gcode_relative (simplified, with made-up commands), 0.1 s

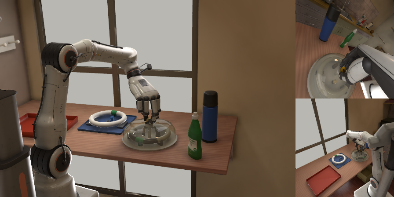R 516 -168 870, -2 0 -100, -47 -89 1, 19, tips 21 41 177, 34 81 179, 9 83 178, -14 57 94, -30 56 85. Base. Camera -749 -806 1433, 85 43 -31, 44 -90 -3

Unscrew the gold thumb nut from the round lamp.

G91 G1 X0.0 Y0.0 Z0.0 A0.5 B-0.1 C10.6 S3.1
M100 (thumb) 0.3 6.6 -1.9
M100 (index) -0.9 -2.4 -0.1
M100 (middle) -1.0 -2.1 -0.8
M100 (ring) 0.1 1.1 -2.8
M100 (little) 0.3 0.1 -2.3
